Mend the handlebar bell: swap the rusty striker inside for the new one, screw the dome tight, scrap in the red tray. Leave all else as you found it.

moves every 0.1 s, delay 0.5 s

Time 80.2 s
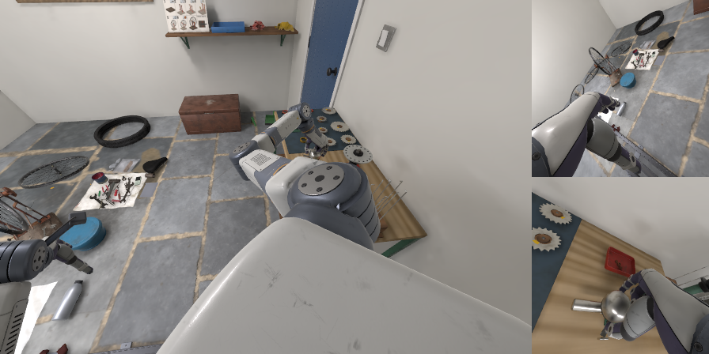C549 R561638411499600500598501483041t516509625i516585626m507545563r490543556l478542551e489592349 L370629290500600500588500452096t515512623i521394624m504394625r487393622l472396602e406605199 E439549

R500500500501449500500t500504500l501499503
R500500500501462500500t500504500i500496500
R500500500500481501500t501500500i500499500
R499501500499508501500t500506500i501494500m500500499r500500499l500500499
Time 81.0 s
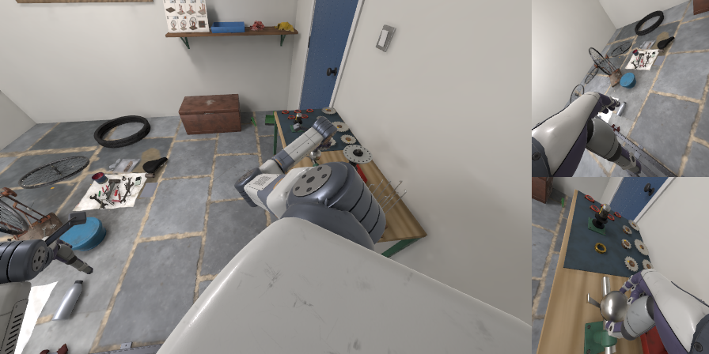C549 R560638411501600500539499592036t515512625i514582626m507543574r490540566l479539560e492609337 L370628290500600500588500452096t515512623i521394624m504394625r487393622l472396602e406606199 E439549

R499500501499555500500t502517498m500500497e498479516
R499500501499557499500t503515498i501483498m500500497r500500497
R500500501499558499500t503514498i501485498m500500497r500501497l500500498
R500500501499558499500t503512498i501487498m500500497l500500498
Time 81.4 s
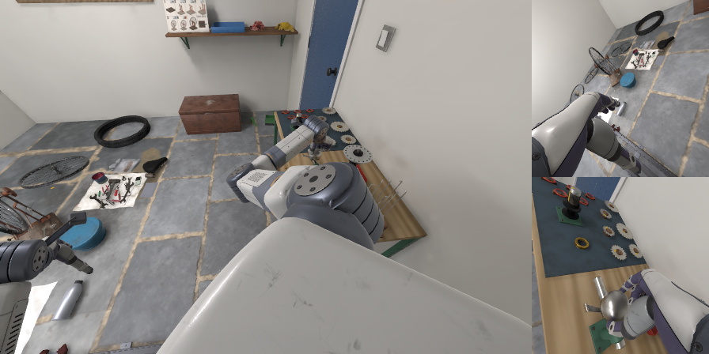C549 R561638411499600500574500567033t514514624i515581626m507543571r490540563l479539557e487604338 L370629290500600500588500452096t515512623i521394624m504394625r487393622l472396602e406606199 E439549

R500500500500556500500t503511499i501488499m500500497r500501497l500500498
R501500500500545500500t502507500i501492500m500500499r500500499
R501499500499525500500t500501500i500498500m500500501r500500501l500500501
R500499500499501500500t499499500i500502500m500500502
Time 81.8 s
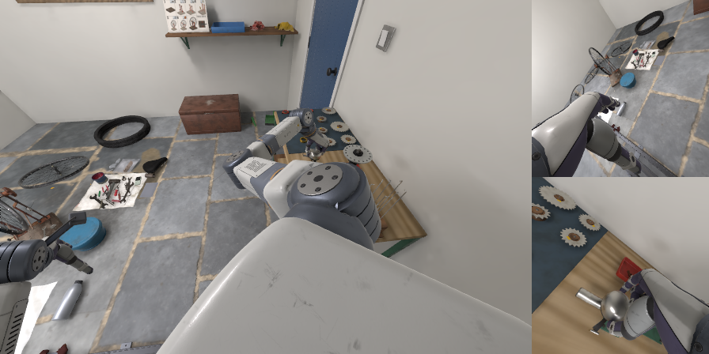C549 R560638411499600500600501497033t514514624i515581626m507543568r490540560l479540554e484595344 L370628290500600500588500452096t515512623i521394624m504394625r487393622l472396602e406606199 E439549

R500500500500476500500t500497500i500504500
R500500500500458500500t500497500i500504500e467518476
R499500499500448500500
R500500499500444500500t500498500i500501500m500500503r500500502l500500502
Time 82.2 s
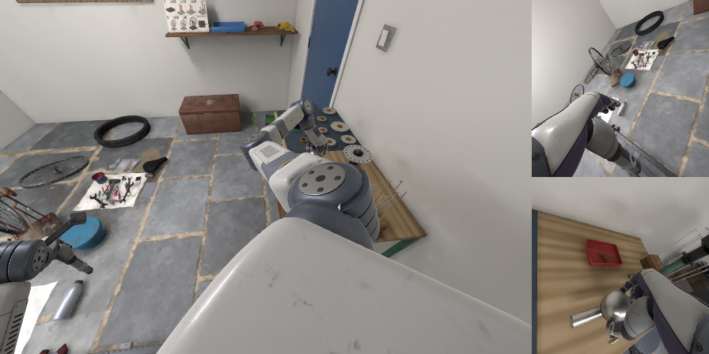C549 R560638411500600500576501435034t514513624i515581626m507544565r490541557l479540552e497587355 L370628290500600500588500452096t515512623i521394624m504394625r487393622l472396602e406606199 E439549

R501500499501443499500t501499500m500500505r500498503e479522472
R501500500501443499500m500500506r500498503e493528474
R501500500500445499500r500499503l500500502
R500499500500445499500t500505500i500496500m499500503r500501505l501499504e516526486
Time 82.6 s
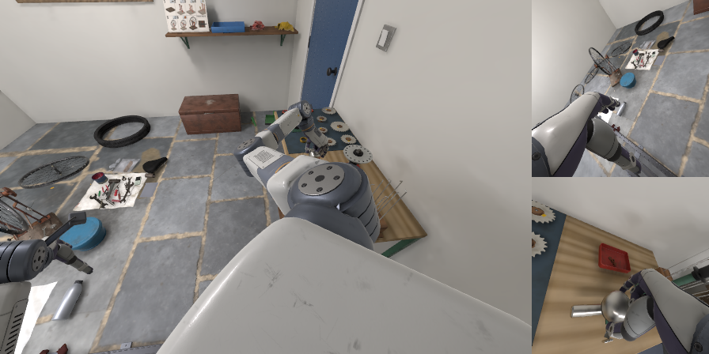C549 R560638411499600500594501467039t514510624i515585626m507544567r490541559l478540554e492590352 L370628290500600500588500452096t515512623i521394624m504394625r487393622l472396602e406605199 E439549

R500500500501447500500
R500500500501452500500i500496500
R501500500500469501500t501500500i500499500
R500500500500491501500t500506500i501493500m500500499r500500498l500500499
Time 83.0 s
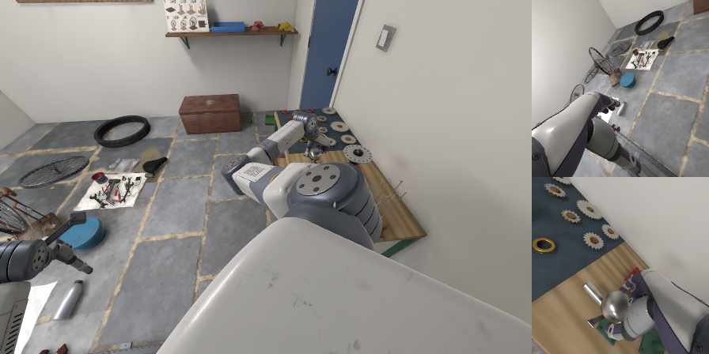C549 R560638411499600500590501543041t515508624i515585626m507543572r490539562l478540556e483599341 L370628290500600500588500452096t515512623i521394624m504394625r487393622l472396602e406605199 E439549

R499501500500518501500t501513499i502486499m501500497r500500497l500500497
R499501500499538500500t501517498i502484498l501500497
R498501500499550500500m500500497r500500497
R499501500500554500500t502518497i501482497m500500497r500500497l501501497
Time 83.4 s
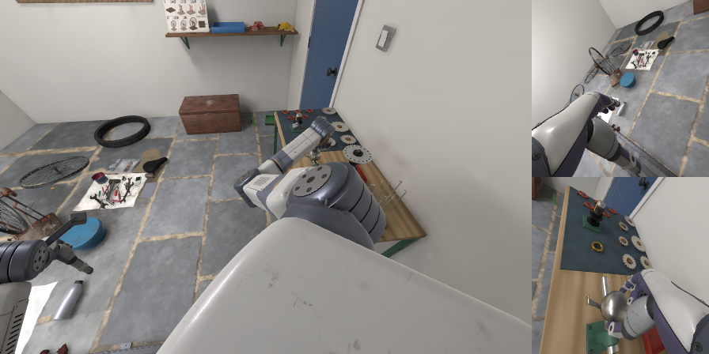C549 R561638411501600500542499591035t515512624i514582626m506543574r490540566l479539559e492609336 L370629290500600500588500452096t515512623i521394624m504394625r487393622l472396602e406606199 E439549

R499501501500555500500t502516498i501483498m500500497e489476514
R499500501499555500500t502513498i501485498m500500497r499500497
R500500501499556500500t502512499i501487499m500500497r499500497l500500498
R500501501499558499500t502510499i501488499m500500497l500500498
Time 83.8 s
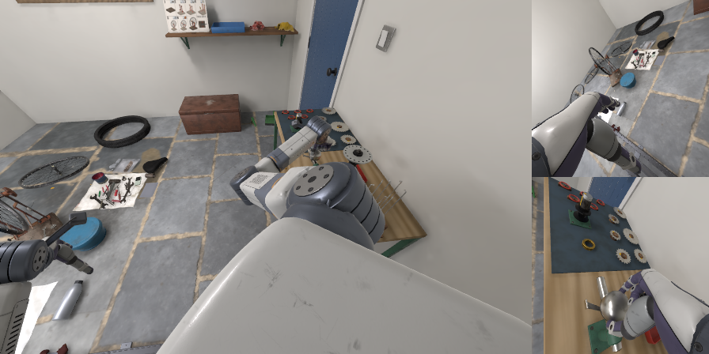C549 R561639411500600500566501575033t515514624i516580626m507543571r491540564l479539557e489607337 L370629290500600500588500452096t515512623i521394624m504394625r487393622l472396602e406606199 E439549

R500500500499558499500t502509499i500489499m500500497r500501497
R500500500499555500500t502508499i500491499
R501500500499538500500t501504500i500496500m500500499r500500499
R501500500499516500500t499500500i501500500m500500502r500499501l500500501
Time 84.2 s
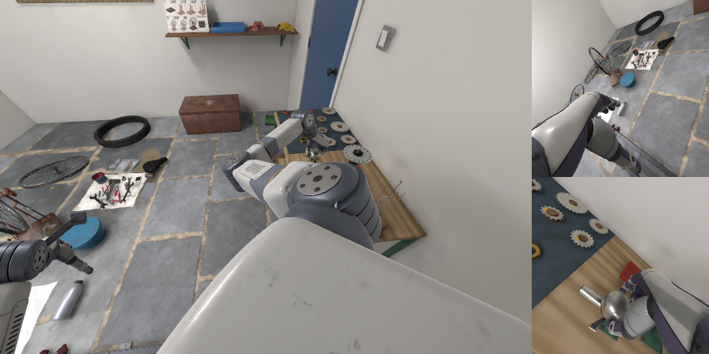C549 R560638411499600500600501509033t515514624i515581625m506543568r490540560l479540554e484597343 L370629290500600500588500452096t515512623i521394624m504394625r487393622l472396602e406606199 E439549

R500500500500489500500t500498500i501503500
R499500500500468501500t500496500i500505500
R499500499500453501500t500497500i500504500
R500500499500445500500e465520470
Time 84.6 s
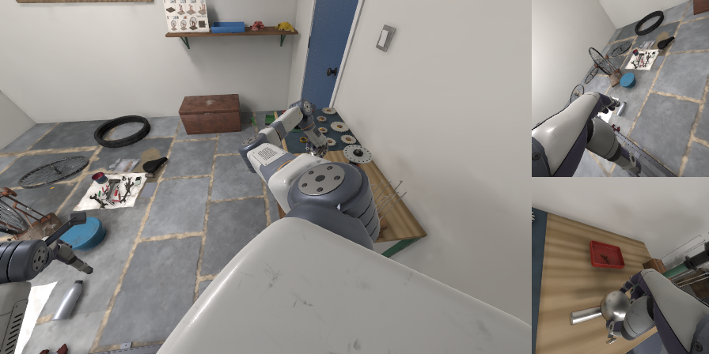C549 R560639411500600500579500439033t515513624i514581625m506543564r490541557l479540552e495588354 L370629290500600500588500452096t515512623i521394624m504394625r487393622l472396602e406606199 E439549

R500500499500443499500t500498500i501500500m500500503r500500503l500500502
R501500499500444499500t500499500i500499500m500500505r500500504l500500503e487525473
R501500500501445499500m500500506r500499503e501531475
R501500500501445500500m500500505r500500502
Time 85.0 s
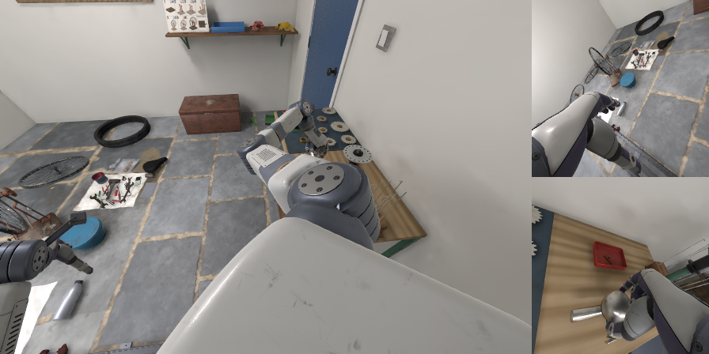C549 R560639411499600500590501457039t515510624i515585625m506543566r490540559l478540553e494589353 L370629290500600500588500452096t515512623i521394624m504394625r487393622l472396602e406606199 E439549

R500500500500445500500t501505500i500495500r500501504l501499504
R500500500500447500500
R500500500501459500500i500495500
R500500500501477501500t500499500i500499500
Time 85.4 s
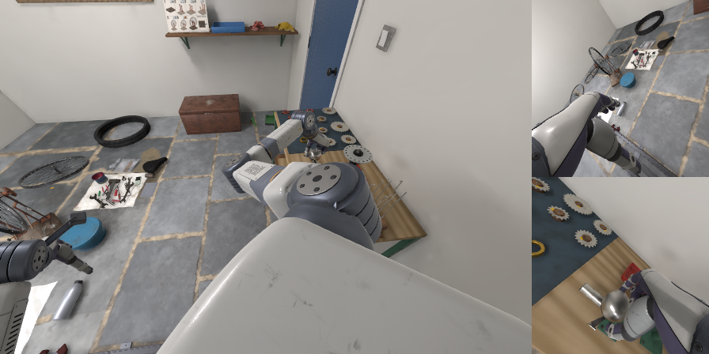C549 R561639411499600499595501532041t515508624i515585625m506543570r490540562l478540555e484598342 L370629290500600500588500452096t515512623i521394624m504394625r487393622l472396602e406606199 E439549

R499501500500501501500t500506500i501492500m500500499r500500499l500501499
R499501500499527501500t500513499i501486499m500500497r500500497l500500497
R498501500499545500500t501517498i502483498l501500497
R499500500500553500500m500500497r500500497l501500497e473476507
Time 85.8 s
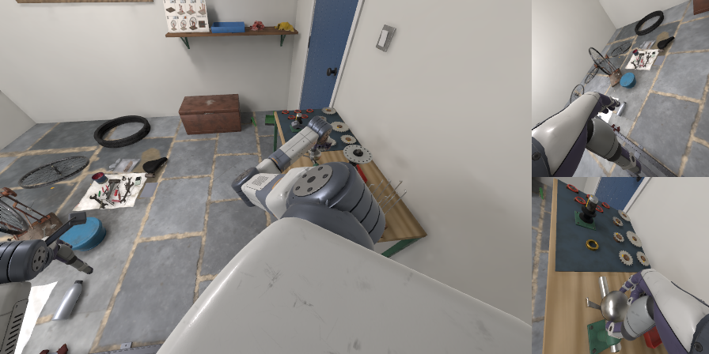C549 R561638411500600500549500587036t515512624i515583625m506543574r490540566l479539559e490608337 L370629290500600500588500452096t515512623i521394624m504394625r487393622l472396602e406606199 E439549

R499500500500554500500t502517498i502481497m500500497r500500497l501501497
R499500500499554500500t502515498i501482497m500500497
R499500501499555499500t502514498i500483497m500500497r500500497l500500498
R499500501499558499500t502513498i500485498m500500497r500500497l500500498
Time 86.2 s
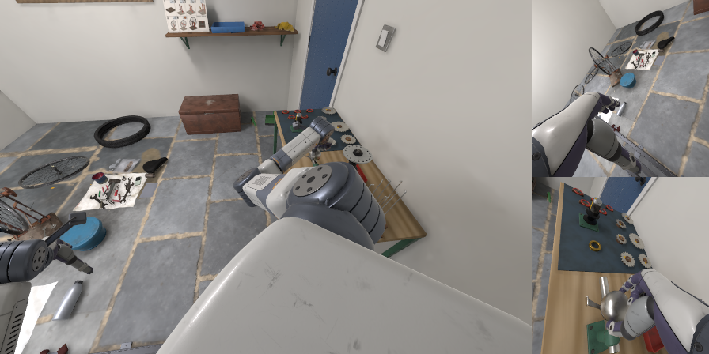C549 R561639411499600500558501581033t515513624i515581626m506543572r490540564l479539558e491609337 L370629290500600500588500452096t515512623i521394624m504394625r487393622l472396602e406606199 E439549

R500500500499559499500t502511499i501487499m500500497l500500498
R500500500499557500500t502509499i502489499m500500497r499501497l500501498
R500500500499548500500t501508499i501490499m500500497
R501499500499530500500t501507499m500501498
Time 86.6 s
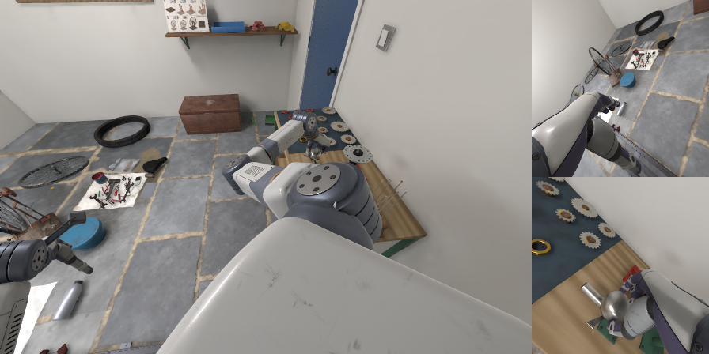C549 R560638411499600500598501521033t515514624i515581625m506543568r491540561l479540555e483599341 L370628290500600500588500452096t515512623i521394624m504394625r487393622l472396602e406605199 E439549

Rt501508499r500501499l500501499
Rt502510499i501489499m500501499
Rt502511499r500502499l500501499
hold
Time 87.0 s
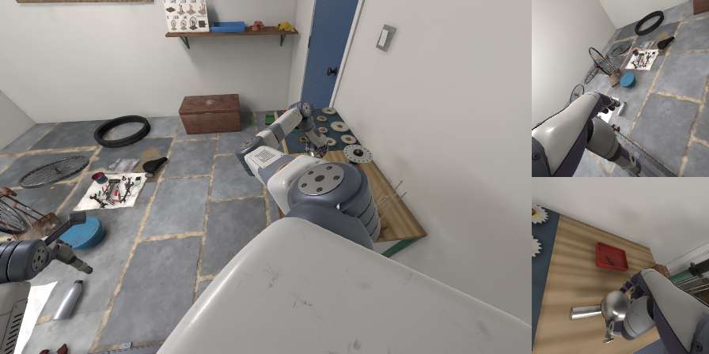C549 R560638411500600500584500446033t515514624i515581625m506543565r490541558l479540552e493590352 L370628290500600500588500452096t515512623i521394624m504394625r487393622l472396602e406605199 E439549

Rt500505500i500495500r500501500
R500500500501499500500t500499500i500501500r500499500
R500500500501487500500t500497500i500502500
R500500500500468500500t500496500i500504500r500499500
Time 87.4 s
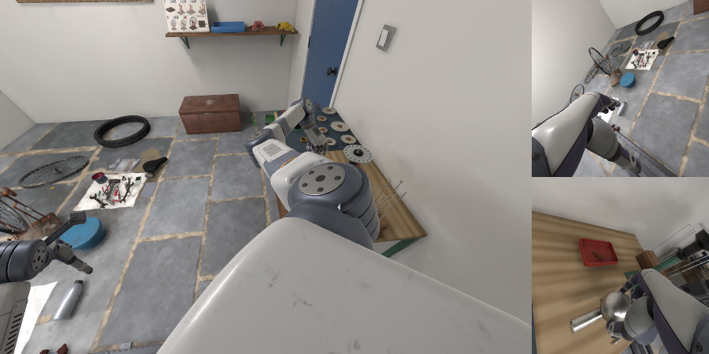C549 R561638411500600499573500432034t515513624i515580625m506545563r490542556l478541551e500586357 L370628290500600500588500452096t515512623i521394624m504394625r487393622l472396602e406605199 E439549

R499500500500453500500
R499500500500445500500m500499502r500499502l500499501
R499499499500444499500i500501500m500499506r500499504l500499503
R500500499500446499500m500499509l500499503
R501500499501447499500m500499507r500499506l501498506
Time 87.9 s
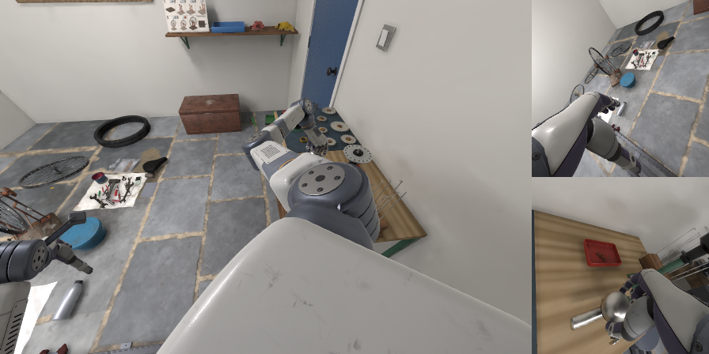C549 R561638411499600500581501441037t515511624i515582625m506545563r490542556l478542551e498587355 L370628290500600500588500452096t515512623i521394624m504394625r487393622l472396602e406605199 E439549

R501501500500447500500m500500505l500499504
R500500500500447500500t500505500i500495500m500500504r500500506l501499505
R500500500500449500500
R501500500501455500500t500505500
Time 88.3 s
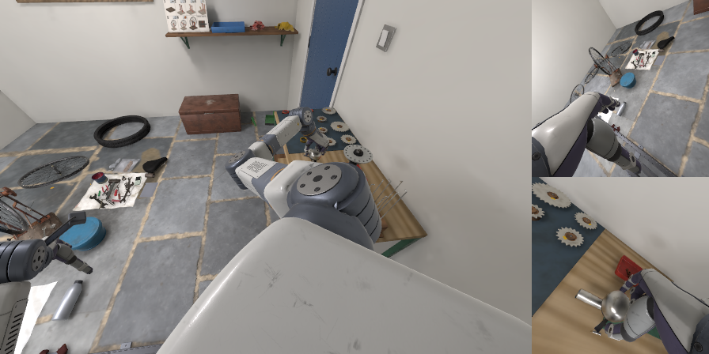C549 R560638411499600500599501512041t515508624i515585625m506543566r490541559l478541553e486596344 L370628290500600500588500452096t515512623i521394624m504394625r487393622l472396602e406605199 E439549

R500500500501471500500t500501500i501498500
R499500500500493501500t500507500i501492500m500500498r500500498l500500499
R498501500500520501500t501514499i502486499m500500497r500500497l500500497
R498501500500540500500t501516498i502483498m500500497l501500497
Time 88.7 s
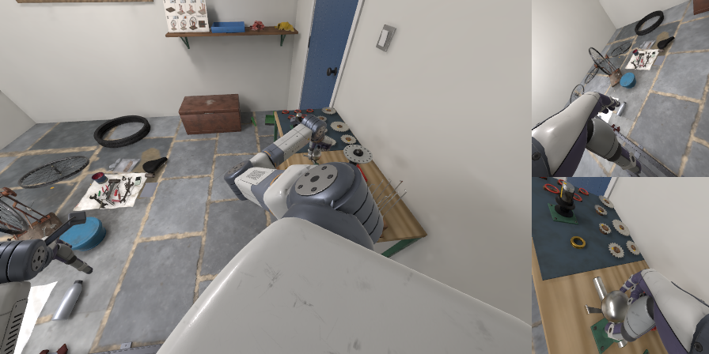C549 R561638411500600499566501575038t515510624i514583625m506543574r490540565l478539558e485602339 L370628290500600500588500452096t515512623i521394624m504394625r487393622l472396602e406605199 E439549

R498501500500549500500t502518497i502482497m500500497r500500497
R498501501499552500500i501481497m500500497r500500497l501501498e481474509
R499500501499553500500t503516498i501482497m500500497l500500498
R499500501499553499500t503514499i501484498m500500497r500500497l500500498
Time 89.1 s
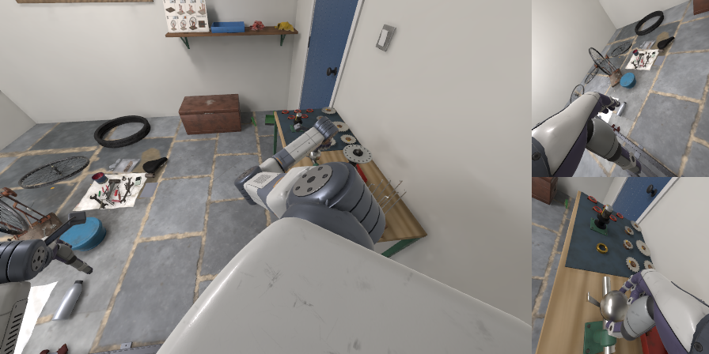C549 R561638411500600500543500590034t515512624i515581625m506543574r490540565l479539559e492608338 L370628290500600500588500452096t515512623i521394624m504394625r487393622l472396602e405605199 E439549

R499500501499555499500t503512499i501486499m500500497r500500497l500500498
R500500501499557500500t502510499i501488499m500500497l500501498
R500500501500557500500t502509499i501490499m500500497r500501497l500501498
R501500501499554499500t502508499i501490499m500500497
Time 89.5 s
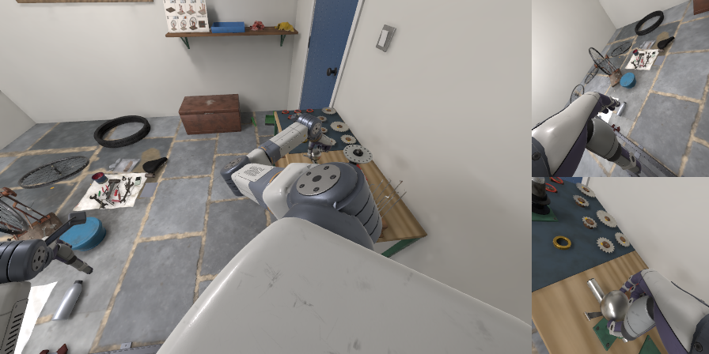C549 R561639411499600500589501545033t514514624i515581625m506543570r490540562l479540556e483599340 L370628290500600500588500452096t515512623i521394624m504394625r487393622l472396602e406606199 E439549

R501500501499540499500t501504500i501495500m500500499r500500499
Rt500501500i500501500m500500502r500499501l500499501
R500500500500492500500t501498500i500503500
R500500500500469500500t501496500i500505500
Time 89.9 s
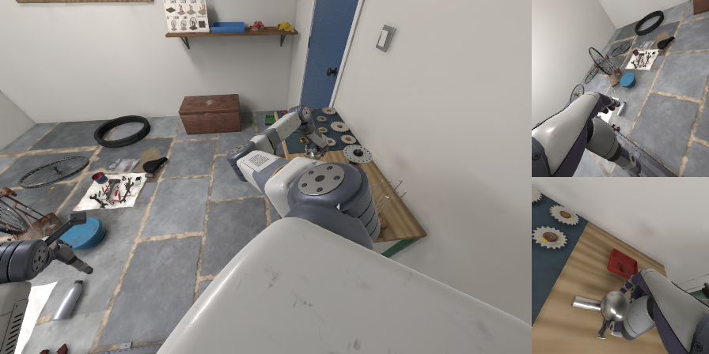C549 R560639411499600500596501471033t514514624i514581625m506543566r491540559l479540553e487592348 L370629290500600500588500452096t515512623i521394624m504394625r487393622l472396602e406606199 E439549

R500500499500454500500r500500501
R500500500500446500500t500497500i500502500m500500501r500500502l500500501e464518471
R500500499500444500500m500500504l500500503
R500500499500445499500i501499500m500500506r500500502e483521474
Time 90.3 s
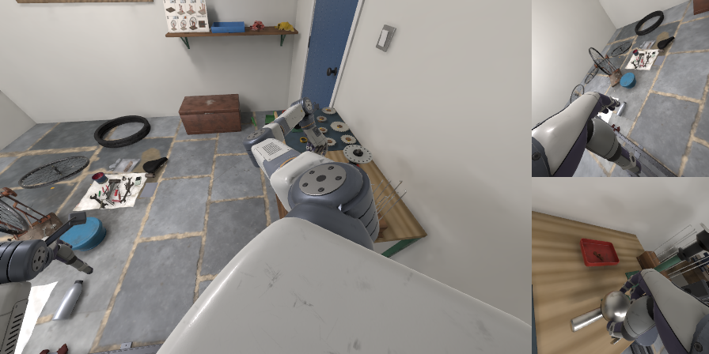C549 R560639411500600500575500434035t513512624i514582625m506543565r491540558l479540552e498585357 L370628290500600500588500452096t515512623i521394624m504394625r487393622l472396602e406606199 E439549

R500499499501446499500r500499503e496528476
R500500500501446500500m500500504r500500502l500500502
R501500500500447500500t500505500i500495500r499501505l501500504e516524489
R501500500500448500500
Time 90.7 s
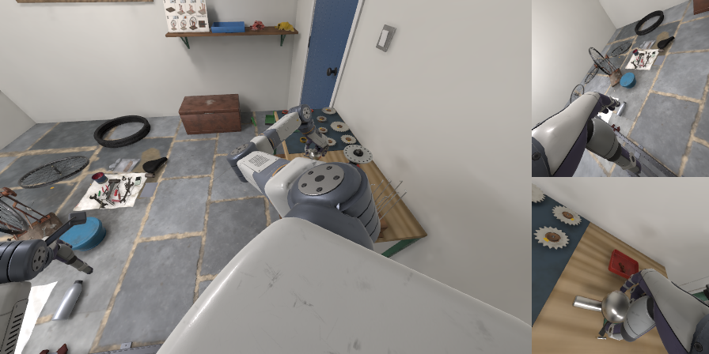C549 R561639412499600500600501492041t515508624i514586625m506543567r491540560l478539554e487592348 L370628290500600500588500452096t515512623i521394624m504394625r487393622l472396602e406605199 E439549

R501500500501455500500i500495500
R499500501501471500500t500501500i500498500
R499501500500494500500t501506500i501493500m500500499r500500499l500500499
R499501500499520501500t500513499i501487499m500500497r500500497l500500497
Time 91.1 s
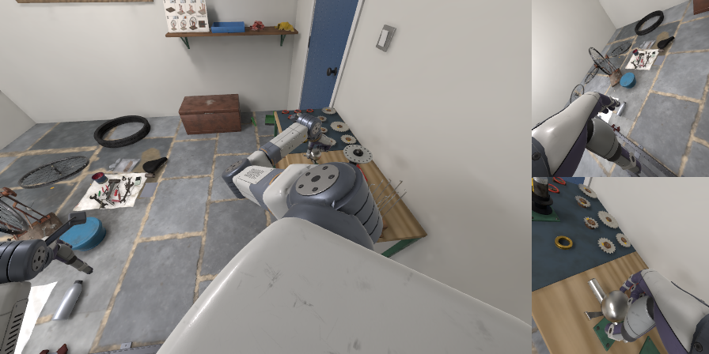C549 R560638411499600500578501562041t515508624i515585625m506543573r491539563l478539557e484601339 L370628290500600500588500452096t515512623i521394624m504394625r487393622l472396602e406605199 E439549

R499501500500540501500t501517498i502483498
R499501500500550500500m500500497r500500497
R499500500500554500500t502517498i501482498m500500497r500500497l501501498e478473510
R499500501499555500500t502515498i501483498m500500497l501501498
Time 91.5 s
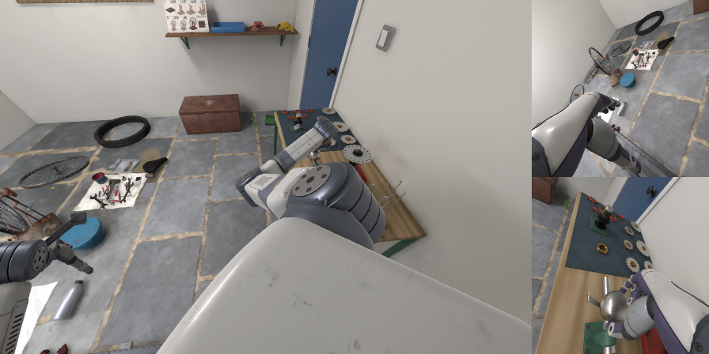C549 R560639411500600500538500592036t515512624i515582625m506543574r490540566l479539560e493609337 L370629290500600500588500452096t515512623i521394624m504394625r487393622l472396602e405606199 E439549

R499500501499556500500t502513499i501485498m500500497r500500497l501501498
R499500501499557499500t502512499i501487499m500500497r500500497l500500498
R500500500499559499500t502510499i501488499m500500497l500500498
R500500500499557499500t502509499i500489499m500500497r500501497l500500498
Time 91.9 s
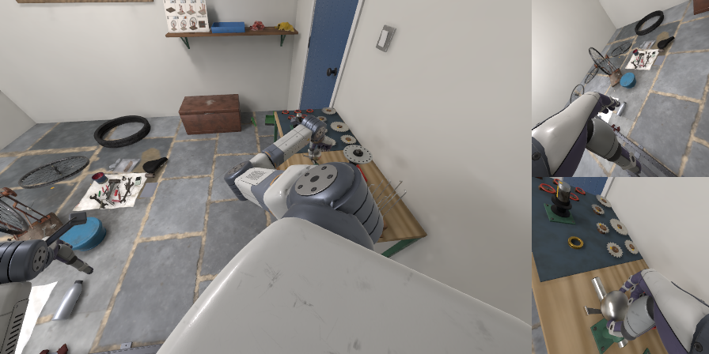C549 R561639411499600500580501560033t514514624i516581625m506543571r490540563l479539557e485603339 L370629290500600500588500452096t515512623i521394624m504394625r487393622l472396602e406606199 E439549

R500500500499553500500t502507499i501491499
R501500500499535500500t500503500i500496500m500500501r500500499
R501500500500513500500t499500500i500501500r500499502l500500501
R500500500500487500500t500498500i500503500
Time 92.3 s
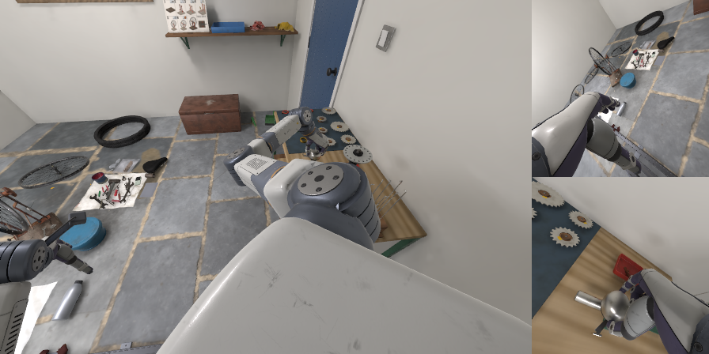C549 R560639411499600500599501487033t514514624i515581625m506543567r490540559l479540554e485594346 L370628290500600500588500452096t515512623i521394624m504394625r487393622l472396602e406606199 E439549

R499500500500465501500t501497500i500505500
R499500500500451501500
R500500500500445500500e465519470
R500500499501444499500t500498500m500500504r500500502l500500502
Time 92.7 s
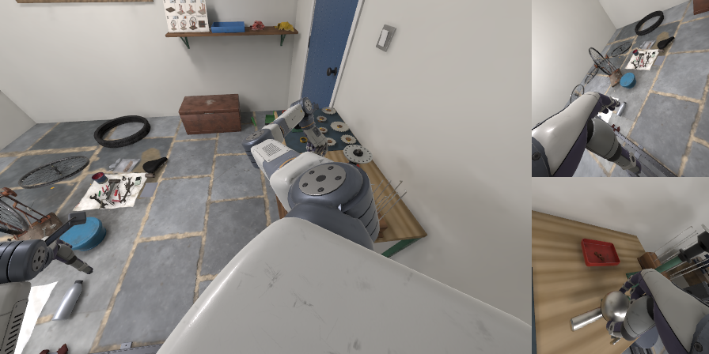C549 R560639411500600500575500433034t514512624i515581625m506543565r490541558l479541553e498586356 L370628290500600500588500452096t515512623i521394624m504394625r487393622l472396602e406606199 E439549

R501500499501444499500m500500506r500501504e486525472
R501499499501445499500m500500506r500500504e500530476
R501500500500445499500m500500504r500501503l500500502
R500500501500447500500t501505500i500495500m500500503r500500503l501499504
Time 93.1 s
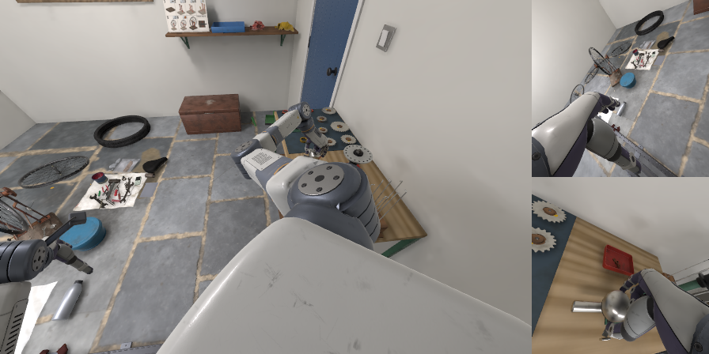C549 R560639411499600500597501477039t514510624i515585626m506543566r490540559l478541554e490591350 L370629290500600500588500452096t515512623i521394624m504394625r487393622l472396602e406605199 E439549

R500500500500449500500
R501500500501460500500
R500500500501476501500t501500500i500499500
R499500500500501501500t500506500i501493500m500500498r500500499l500500499
